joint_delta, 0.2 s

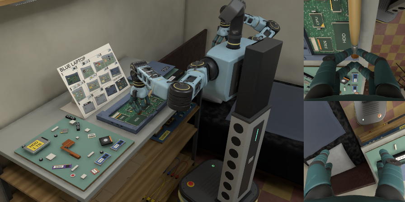R joints 113 85 -81 135 115 -110 -24, 300 -291 1043, 0 0 -100, 20 98 0, 112, tips 19 -66 131, 19 66 131, -19 66 131, -19 -66 131. L joints 79 120 -76 135 95 -90 31, 258 440 930, -1 3 -100, -97 -26 0, 5, tips 18 12 130, 19 -10 131, -19 -5 129, -19 5 129. Torso joints 636. Base. Camera -671 1227 1740, 62 -58 -53, -69 -73 0

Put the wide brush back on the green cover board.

R500499500499500500500500r500500500 L472339541547468451706495t500478488i499536474m500530479r500470479 B500500500
